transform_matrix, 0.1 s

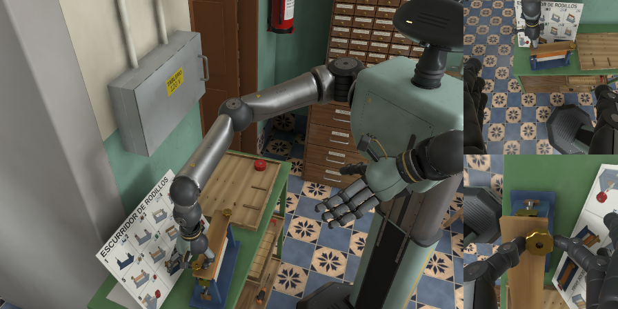R 648 -190 208, 0 1 -100, 78 -62 -1, 28, tips 0 -25 145, 23 77 145, 0 21 146, -23 78 145. L 415 90 621, 40 -62 -68, -85 -53 -2, 126, tips 0 76 145, 23 -74 147, 0 -74 147, -23 -74 147. Base. Camera 890 467 1195, -39 -67 -63, -85 53 -3
right matrix: 0.620 0.784 -0.005 0.648 0.784 -0.620 0.007 -0.190 0.002 -0.008 -1.000 0.208; gripper: 0.028; thumb: 0.000 -0.025 0.145; index: 0.023 0.077 0.145; middle: 0.000 0.021 0.146; ring: -0.023 0.078 0.145
left matrix: 0.348 -0.846 0.404 0.415 -0.580 -0.533 -0.616 0.090 0.737 -0.020 -0.676 0.621; gripper: 0.126; thumb: 0.000 0.076 0.145; index: 0.023 -0.074 0.147; middle: 0.000 -0.074 0.147; ring: -0.023 -0.074 0.147
base: 0.000 0.000 0.000

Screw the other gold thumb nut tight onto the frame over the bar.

right matrix: 0.621 0.784 -0.005 0.649 0.784 -0.621 0.007 -0.190 0.002 -0.009 -1.000 0.209; gripper: 0.027; thumb: 0.000 -0.025 0.144; middle: 0.000 0.022 0.146; ring: -0.023 0.078 0.146
left matrix: 0.348 -0.846 0.405 0.415 -0.580 -0.533 -0.616 0.091 0.737 -0.021 -0.676 0.621
